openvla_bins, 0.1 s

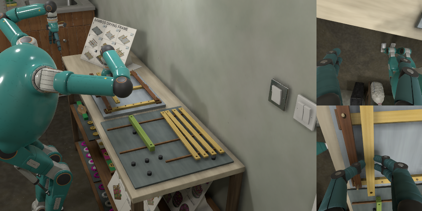R -247 -68 1951, 2 85 53, 93 -22 31, 16, tips 0 -16 145, 12 17 146, -12 17 146. L -631 -373 2265, 0 87 49, 51 42 -75, 126, tips 0 75 145, 12 -74 147, -12 -74 147. Base. Camera 958, 0 -88 -48

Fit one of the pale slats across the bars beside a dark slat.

128 128 128 128 128 128 1 128 128 128 128 128 128 128 128 128 128 128 128 128 128 128 255 128 128 128 128 128 128 128 128 128 128 128 128
